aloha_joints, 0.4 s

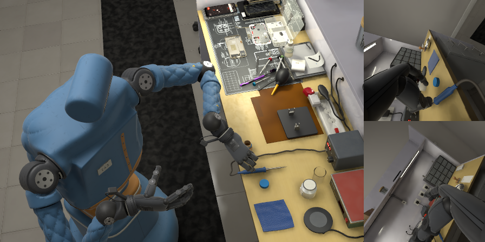R joints 49 26 -22 137 -130 57 -72, 486 -29 335, -1 100 6, 100 2 -10, 96, tips 17 -13 122, 29 106 124, 6 107 125, -18 107 121. L joints 42 62 -40 130 17 -63 19, 570 303 69, 49 38 -79, -80 56 -23, 16, tips 17 -24 123, 26 -69 125, 6 -44 75, -13 -40 67. Torso joints 208. Camera 1028 -530 1527, -43 46 -78, 80 60 -9
[0.737, 1.084, -0.701, 2.269, 0.295, -1.108, 0.327, 0.17, 0.017, -0.024, 0.123, 0.026, -0.069, 0.125, 0.006, -0.044, 0.075, -0.013, -0.040, 0.067, 0.856, 0.453, -0.383, 2.387, -2.263, 0.993, -1.252, 1.00, 0.017, -0.013, 0.122, 0.029, 0.106, 0.124, 0.006, 0.107, 0.125, -0.018, 0.107, 0.121, 0.208]

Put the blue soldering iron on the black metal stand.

[0.725, 1.092, -0.701, 2.120, 0.437, -0.966, 0.287, 0.17, 0.017, -0.024, 0.123, 0.026, -0.069, 0.125, 0.006, -0.044, 0.074, -0.013, -0.040, 0.066, 0.856, 0.453, -0.383, 2.388, -2.263, 0.993, -1.252, 1.00, 0.017, -0.013, 0.122, 0.029, 0.106, 0.124, 0.006, 0.107, 0.125, -0.018, 0.107, 0.121, 0.208]
